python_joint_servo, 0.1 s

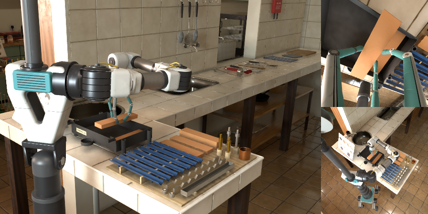R joints 83 41 -82 99 -95 94 -1, 499 -122 125, 0 0 -100, -53 -85 0, 53, tips 0 -45 199, 20 17 198, -20 17 198. Torso joints 463. Base. Camera -1114 -669 743, 93 20 -31, 21 -98 2
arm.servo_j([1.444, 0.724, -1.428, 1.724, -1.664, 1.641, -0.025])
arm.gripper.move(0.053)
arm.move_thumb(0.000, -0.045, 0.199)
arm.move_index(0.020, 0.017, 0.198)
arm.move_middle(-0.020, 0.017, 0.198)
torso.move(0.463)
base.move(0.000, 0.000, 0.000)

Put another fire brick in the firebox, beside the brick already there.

arm.servo_j([1.423, 0.720, -1.436, 1.724, -1.680, 1.617, -0.053])
arm.gripper.move(0.038)
arm.move_thumb(0.000, -0.023, 0.196)
arm.move_index(0.022, 0.005, 0.196)
arm.move_middle(-0.022, 0.004, 0.197)
